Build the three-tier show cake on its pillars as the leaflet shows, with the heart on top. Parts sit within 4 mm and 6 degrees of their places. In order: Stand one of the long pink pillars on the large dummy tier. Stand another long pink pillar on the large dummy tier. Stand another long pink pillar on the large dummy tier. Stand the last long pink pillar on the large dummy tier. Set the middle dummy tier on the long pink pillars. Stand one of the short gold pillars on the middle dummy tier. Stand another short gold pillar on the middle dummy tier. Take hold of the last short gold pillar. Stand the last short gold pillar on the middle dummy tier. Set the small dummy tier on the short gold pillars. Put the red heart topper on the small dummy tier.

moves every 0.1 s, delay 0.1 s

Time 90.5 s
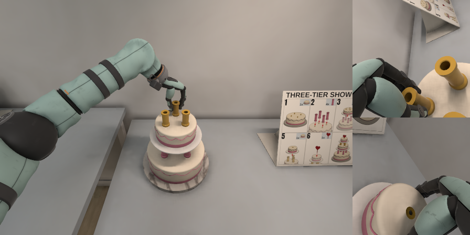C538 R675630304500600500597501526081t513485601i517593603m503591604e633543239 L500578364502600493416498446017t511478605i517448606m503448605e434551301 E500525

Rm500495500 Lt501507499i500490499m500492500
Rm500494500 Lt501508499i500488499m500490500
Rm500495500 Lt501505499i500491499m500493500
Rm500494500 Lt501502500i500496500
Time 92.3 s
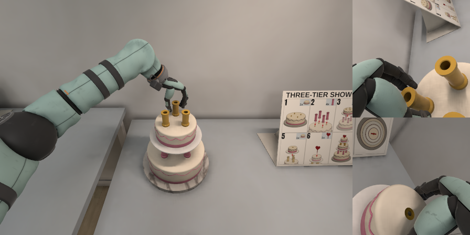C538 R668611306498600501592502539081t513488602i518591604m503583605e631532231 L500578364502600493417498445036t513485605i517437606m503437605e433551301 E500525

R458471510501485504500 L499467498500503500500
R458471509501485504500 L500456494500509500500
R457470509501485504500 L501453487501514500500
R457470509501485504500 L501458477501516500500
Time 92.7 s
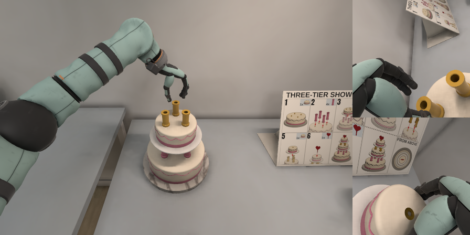C538 R650598310493600501580505559081t513488602i518591604m503583605e629525225 L500565363502600492413498450036t513485605i517437606m503437605e437543301 E500525

R457470510501485504500 L501468466501517500500
R457470510500485503500 L502480456501518500500
R457470510500484503500 L504489449500518500500
R457471510500484504500 L504496445500517500500
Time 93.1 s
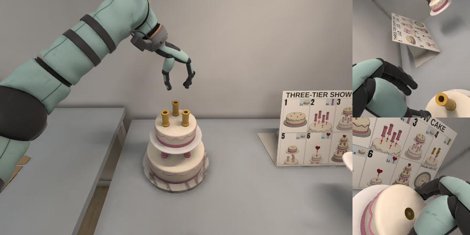C538 R632586315488599500565508576081t513488602i518591604m503583605e628523224 L501551350500600495403499474036t513485605i517437606m503437605e434538300 E500525

R458471510500485504500 L504498444500516500500
R458470510500485504500 L505499444499516500500
R457470510499485504500 L505500444499516500500
R457471510499485503500 L504500443499516499500
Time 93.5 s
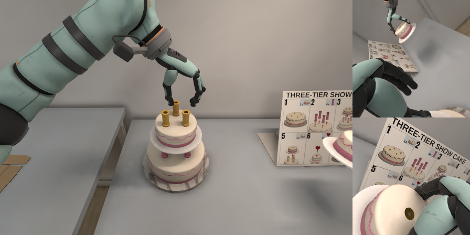C538 R613573320484599496545511589081t513488602i518591604m503583605e629525227 L504550326498600496400498499036t513485605i517437606m503437605e426541299 E500525

R458471510499486503500 L504499444499516499500
R458471510499486504500 L504500444499516500500
R458471510499485503500 L504505446499516500500
R458471510499485503500 L504511449499517500500
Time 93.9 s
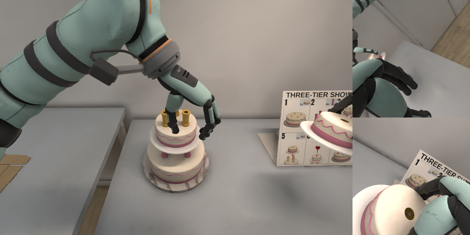C538 R595561324480598490523514596081t513488602i518591604m503583605e630531240 L506550302498600497403499523036t513485605i517437606m503437605e423542298 E500525

R457470510499485503500 L503521456500519499500
R457471510499486503500 L502531466500519499500
R457471510498486503500 L501541477499518499500
R457471510498485502500 L500548487499517500500
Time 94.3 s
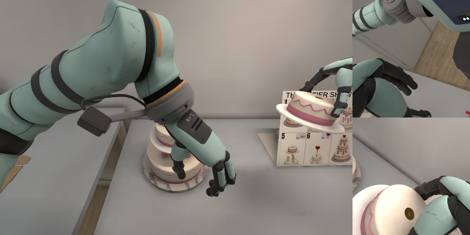C538 R576549329479597484500517599081t513488602i518591604m503583605e624534258 L508560284498600499413499549036t513485605i517437606m503437605e425549300 E500525

R457471510498485502500 L499552494500517500500
R457471509498486502500 L499553497500516499500
R458471509498486502500 L499553498500516499500
R458471509498486502500 L499553498501516499500
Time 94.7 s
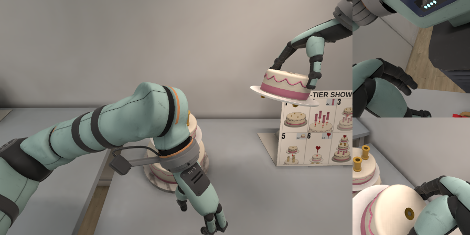C538 R558536333481595475478520595081t513488602i518591604m503583605e612530275 L508583281498600499428500569036t513485605i517437606m503437605e428567298 E500525

R457471509498486502500 L499552498501515499500
R457471509498486502500 L499550499501514500500
R459472508498486502500 L499542499501512500500
R461474507499487502500 L499530498501509499500
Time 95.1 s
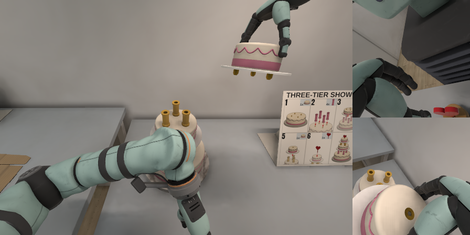C538 R539524338485593467457523587081t513488602i518591604m503583605e593522286 L508607281499600499446500584036t513485605i517437606m503437605e430583293 E500525

R468479506499490501500 L500517499501506499500
R478485504499493500500 L500506499
R488491501500496500500
R495495499
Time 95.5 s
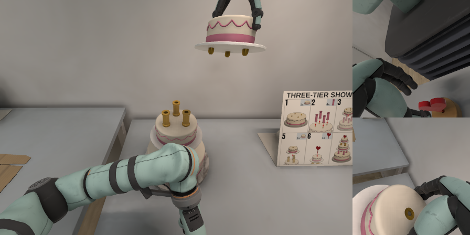C538 R526515341490592463443525578081t513488602i518591604m503583605e574514290 L509616280500600500455500589036t513485605i517437606m503437605e432589291 E500525

L500498499
hold
hold
R497504500501499500500
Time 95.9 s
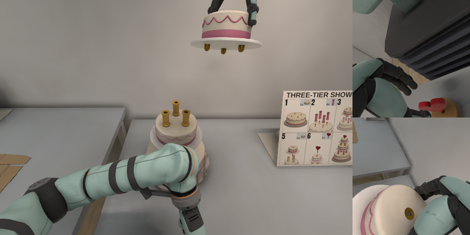C538 R525514341490592463442525577081t513488602i518591604m503583605e572514290 L508616280500600500455500589036t513485605i517437606m503437605e431589291 E500525

R492512503503497500500
R487521506506496500500
R482531509508494499500
R478537511509492499500
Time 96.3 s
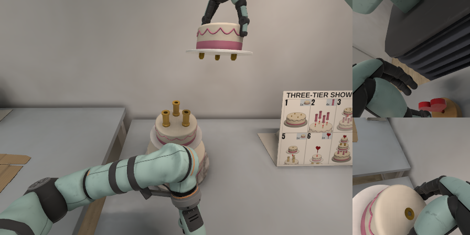C538 R521520343491594467439521576081t513488602i518591604m503583605e573518292 L509616281500600500455500589036t513485605i517437606m503437605e432589291 E500525

R475540512510492500500
R475541512511492500500
R476541512511492500500
R477539512511492501500
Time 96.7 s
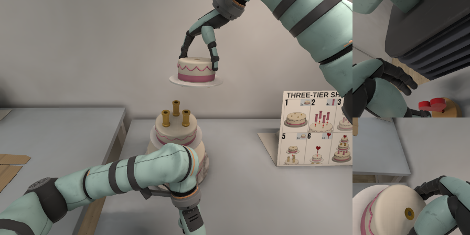C538 R511538350496598481430511571081t513488602i518591604m503583605e573532297 L509616280500600500455500589036t513485605i517437606m503437605e432588291 E500525

R478537511510493501500
R482531509508495500500
R487522506506496500500
R493511503504497501500
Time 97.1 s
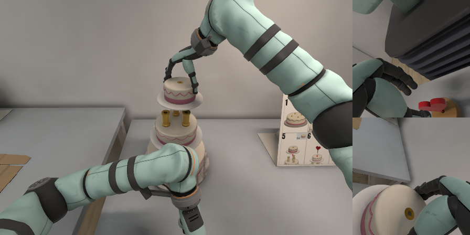C538 R502555355497600494423501564081t513488602i518591604m503583605e570544300 L509616280500600500455500589036t513485605i517437606m503437605e432588291 E500525

R497503500
hold
hold
hold
R500501498
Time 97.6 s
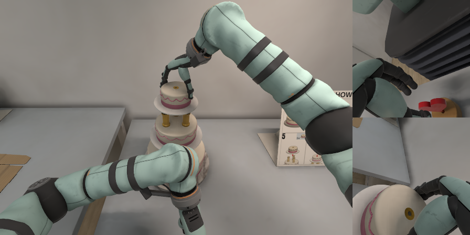C538 R500559357496600498421498562081t513488602i518591604m503583605e569547300 L509616280500600500455500589036t513485605i517437606m503437605e432588291 E500525

R500503497
R501503497500501499500
R501503498
R500504498
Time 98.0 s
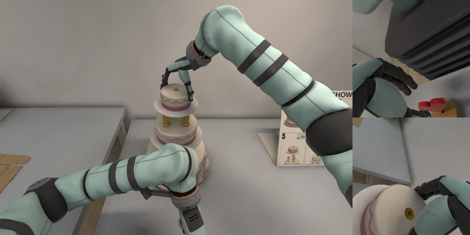C538 R500560356497600498422499562081t513488602i518591604m503583605e570548300 L509616280500600500455500589036t513485605i517437606m503437605e432588291 E500525

R499504498
R500503499
R500503499
R500504498
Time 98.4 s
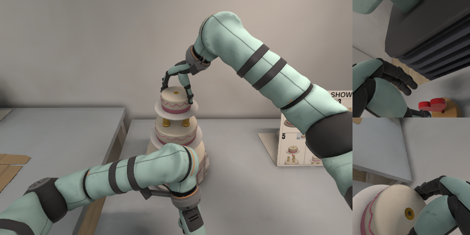C538 R500563356497600498422499562081t513488602i518591604m503583605e570550300 L509616280500600500455500589036t513485605i517437606m503437605e432588291 E500525

R500504498
R500502498
hold
hold
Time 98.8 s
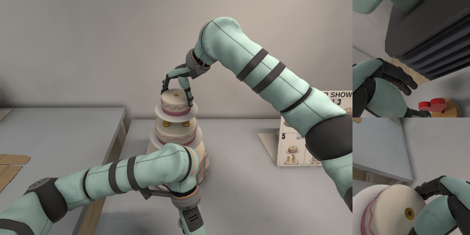C538 R500565356497600498422499562081t513488602i518591604m503583605e571551300 L509616280500600500455500589036t513485605i517437606m503437605e432589291 E500525

R500499499
hold
R500499499
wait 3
Rt500510503i500491503m500495501 L500500499t500496500i500504500m500503501
Rt500503501i500497501m500499500 L501507499t500494500i500506500m500504501
Rt500499500i500501500m500501500 L502514499500499500500i500506500m500505500
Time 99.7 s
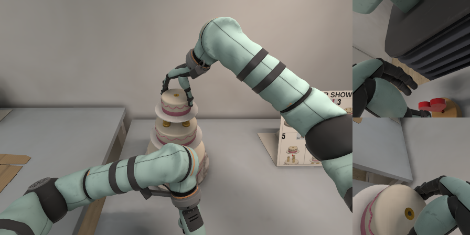C538 R500564356497600498422499562081t513488602i518591604m503583605e571551300 L509616280500600500455500589034t513485605i517437606m503437605e432589291 E500525

R500499499t500500499i500501499 L501518499t500495500i500506500m500506500
Rt500499499i500501499m500502500 L500520499t500495500i500506500m500506500
Rt500498499i500502499m500503500 L500518499t500495500i500506500m500506500
Rt500495497i500506496m500508498 L500512499t500495500i500507500m500506500
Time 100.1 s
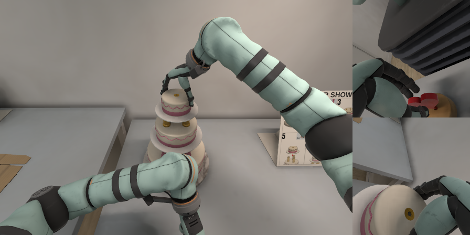C538 R500565356497600498422499562081t513485601i518592603m503585605e571551300 L509624280500600500454500589020t513478605i517445606m503444606e432594288 E500525

Rt504493496i500507495m500512496 L499505499t500495500i500507500m500506500
Rt499495497i500507494m500510496 Lt500495500i500507500m500506500
Rt499499499i500504496 L500499499t500494499i500507499m500506499
R500496499t499502502i500500499 Lt500494499m500506499
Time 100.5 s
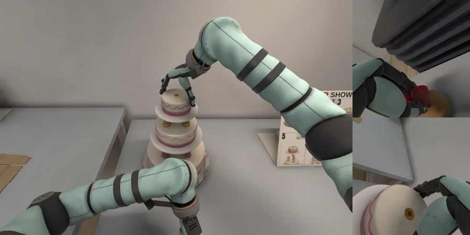C538 R500565356497600498422499562081t515478597i518598600m503596602e571551300 L509628280500600500454500589007t513472605i517453606m503452606e432596286 E500525

R500487499t501503502 Lt500495499m501502499
R501476497t501502501 Lt501490497i500507497m501503498
R505466494501504500500t499501501 Lt501485494i499510495m501504497
R513464489501508499500t499501500
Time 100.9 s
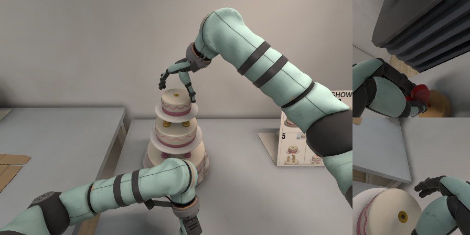C538 R500560356497600498422499562081t514481599i518598599m503598601e570548300 L509628280500600500454500589004t513472605i518456606m504454606e432596286 E500525

R526477479500511499500 Lt501486495i499510496
R536492471500512499500 L500496499
R541499469500512499500 L501486499
R541500468500511499500 L500474499500499500500
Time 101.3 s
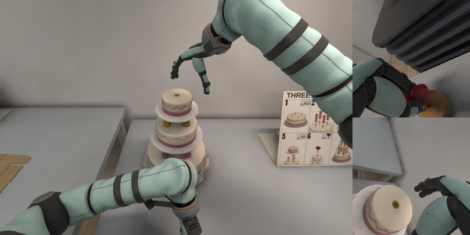C538 R511550348498600500432499574081t513482599i518598599m503598601e582542297 L509628280500600500454500589003t513471604i518456605m504454605e432596287 E500525

R540501468499511499500 L500466499500494500500
R539501468499511499500 L500462499500488500500
R539501469499511499500 L499462500500485500500
R539500469499512499500 L499464499499483500500
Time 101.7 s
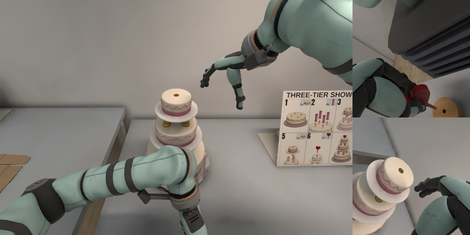C538 R529551335498600501446499584081t513482599i518598599m503598601e602540286 L509614280500600500446500584003t513471604i518456606m504454605e430588291 E500525

R538500470499511499500 L499465499499482500500
R535500472499510498500 L499465499500482500500
R526500479499508498500 L499464499500482500500
R517500486499505499500 L499464499500482500500
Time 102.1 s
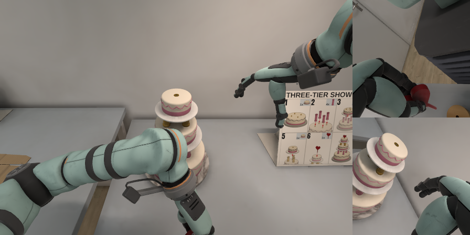C538 R545551322500600501461499592081t513482599i518598599m503598601e617536271 L509599281500600500425500566003t513471604i518456606m504454605e425578295 E500525

R508499493 L499465500500482499500
R501499497 L499465500500482499500
L499465500500482500500
L499466500500482500500
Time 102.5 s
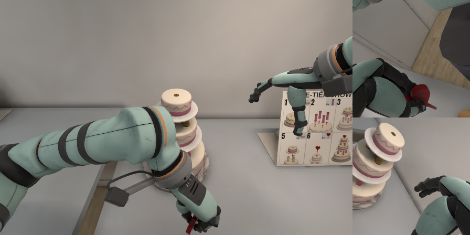C538 R550552319500600500465500594081t513482599i518598599m503598601e620535266 L509583281500600500410500543003t513471604i518456606m504454605e422565297 E500525

L499467502499482500500
L499469505499482500500
L498472509500482500500
L497474512501482499500
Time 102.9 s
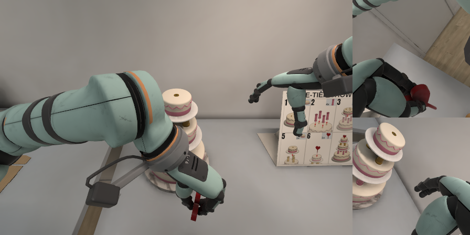C538 R550552319500600500465500594081t513482599i518598599m503598601e620535266 L509569282500600500401500516003t513471604i518456606m504454605e419550298 E500525

L497476515500482499500
R499498499 L497478518500482500500
L497481521500482500500
L497484523500482500500
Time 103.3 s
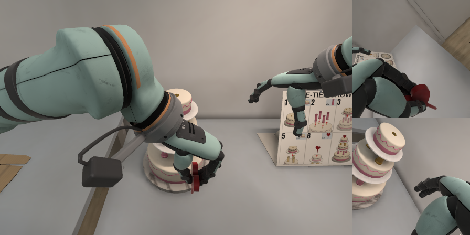C538 R550552319501600500465500594081t513482599i518598599m503598601e620535266 L508559289500600500401500488003t513471604i518456606m504454605e416539296 E500525

L496486527501481500500
L495487530501481500500
L495488531501482500500
L495489531501482500500
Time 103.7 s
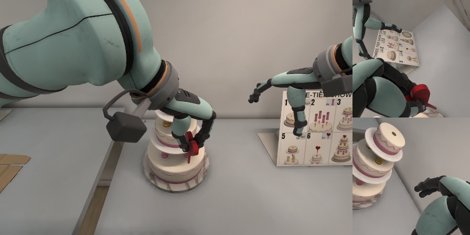C538 R550552319501600500465500594081t513482599i518598599m503598601e620535266 L507553301500600500408500460003t513471604i518456606m504454605e415532294 E500525

L496489531500482500500
L496489531501482500500
L496489531501482500500
L495489532501482500500
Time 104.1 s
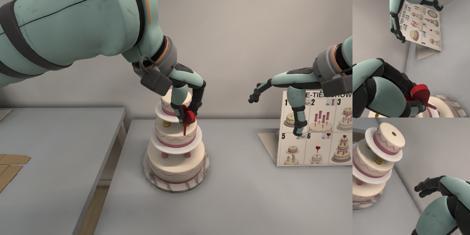C538 R550552319501600500465500594081t513482599i518598599m503598601e620535266 L505549316500600500423500437003t513471604i518456606m504454605e416527293 E500525

L495489531501482500500
L496489531501482500500
L496489531501482500500
L496489531501482500500
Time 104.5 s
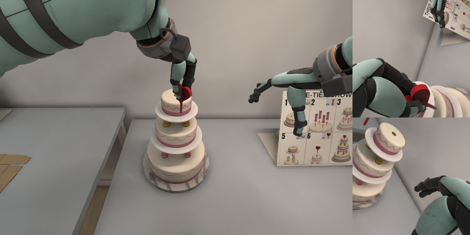C538 R550552319501600500465500594081t513482599i518598599m503598601e620535266 L503544331500600500443500418003t513471604i518456606m504454605e421522292 E500525

L496489531501482500500
L495490531501482500500
L496491530501482500500
L497494527501482500500
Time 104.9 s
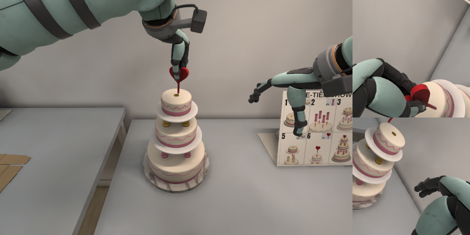C538 R550552319501600500465500594081t513482599i518598599m503598601e620535266 L501540345500600500468500405003t513471604i518456606m504454605e429518293 E500525

L497503521500482500500
L498510514500483501500
L499512506501488501500
L499509501501492500500
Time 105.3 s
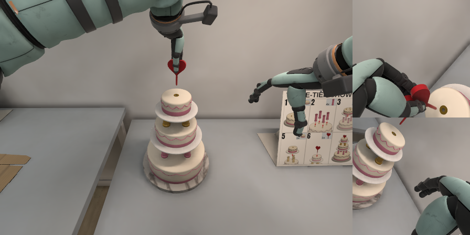C538 R550552319501600500465500594081t513482599i518598599m503598601e620535266 L500541355500600499495499400003t513471604i518456606m504454605e437516293 E500525

L499505499
hold
hold
hold
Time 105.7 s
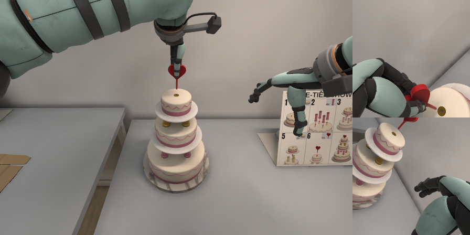C538 R550552319501600500465500594081t513482599i518598599m503598601e620535266 L500544356500600500502500400003t513471604i518456606m504454605e438517293 E500525

L499500498501499500500
L498502498501497500500
L497503498501497499500
L498504498501497499500
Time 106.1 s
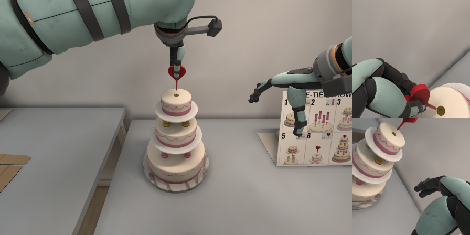C538 R550552319500600500465500594081t513482599i518598599m503598601e620535266 L500545356500600501505501400003t513471604i518456606m504454605e438517293 E500525

L498504498501497499500
L498504498500497500500
L498504499500497500500
L499504499
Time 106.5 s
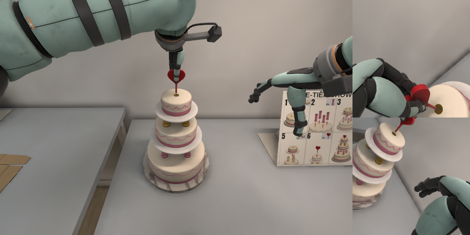C538 R550552319501600500465500594081t513482599i518598599m503598601e620535266 L500548356501600502509501400003t513471604i518456606m504454605e437517294 E500525

L499504498
L498504498501499500500
L498504499
L499504499
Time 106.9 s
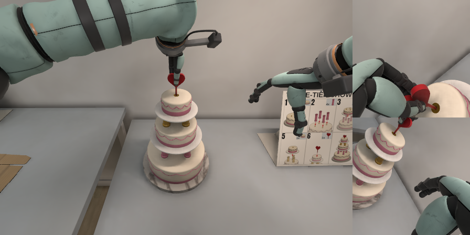C538 R550552319500600500465500594081t513482599i518598599m503598601e620535266 L500550356501600503511502401003t513471604i518456606m504454605e437518294 E500525

L499504498
L499504498
L499504499
L499504499
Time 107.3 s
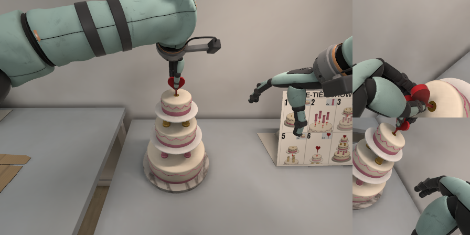C538 R550552319500600500465500594081t513482599i518598599m503598601e620535266 L500553356501600502511502401003t513471604i518456606m504454605e436519294 E500525

L499504499
L498504499
L498504498
L499503498
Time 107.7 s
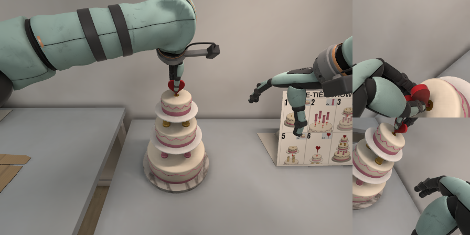C538 R550552319500600500465500594081t513482599i518598599m503598601e620535266 L500555356501600502511502401003t513471604i518456606m504454605e436520295 E500525

hold
hold
hold
Lt501489497i499508497m500503499
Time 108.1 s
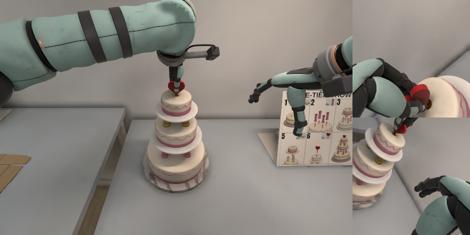C538 R550552319500600500465500594081t513482599i518598599m503598601e620535266 L500555356501600503511503401003t513471604i518456605m504454605e436521295 E500525

Lt500496499i499503499m500501500
L499500499500499500500t500501500i500499500m500499500
Lt500501500i500499500m500499500
L499500499500501500500t500501500i500498500m500498500
